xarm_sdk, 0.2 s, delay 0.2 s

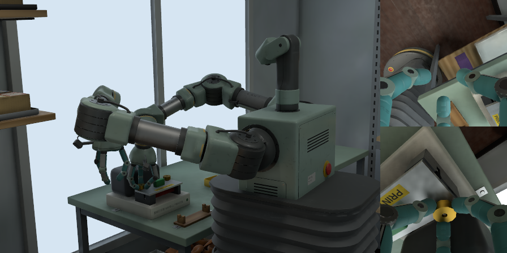R 572 7 103, 19 -9 -98, 94 31 15, 22, tips 0 -18 145, 17 10 146, -17 10 146. L 510 216 196, 0 0 -100, 99 -11 0, 36, tips 0 26 147, 22 -13 146, -22 -13 147. Base. Camera -575 1279 658, 58 -79 -20, -81 -59 -3
right.set_servo_cartesian([572.3, 7.4, 103.0, 171.1, 8.2, 107.2])
right.set_gripper_position(134)
right.move_thumb(0.0, -18.3, 145.0)
right.move_index(17.2, 9.6, 145.7)
right.move_middle(-17.0, 9.6, 145.9)
left.set_servo_cartesian([510.3, 216.3, 195.6, -179.8, 0.2, 83.9])
left.set_gripper_position(213)
left.move_thumb(0.0, 26.0, 146.6)
left.move_index(22.0, -13.0, 146.2)
left.move_middle(-22.4, -13.1, 146.9)
base.move(0.0, 0.0, 0.0)

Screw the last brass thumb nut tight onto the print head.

right.set_servo_cartesian([571.4, 7.8, 103.7, 168.1, 0.3, 66.6])
right.set_gripper_position(46)
right.move_thumb(0.0, -10.9, 141.8)
right.move_index(3.1, 2.3, 138.5)
right.move_middle(-3.1, 2.3, 138.5)
left.set_servo_cartesian([510.1, 216.2, 195.8, -179.8, 0.2, 84.0])
left.set_gripper_position(212)
left.move_thumb(0.0, 25.9, 146.6)
left.move_index(22.1, -12.9, 146.2)
left.move_middle(-22.7, -13.3, 147.0)
base.move(-0.1, -0.1, 0.0)
